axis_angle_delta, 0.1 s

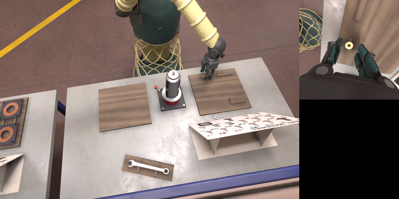R 604 216 63, 1 -1 -100, 100 2 1, 46. Base. Camera 1200 -153 993, -46 1 -89, 13 99 -6

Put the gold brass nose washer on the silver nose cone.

position: 0.0 0.1 -0.2; rotation: 0.82 -0.55 -0.13 0.2
base: 0.0 0.0 0.0
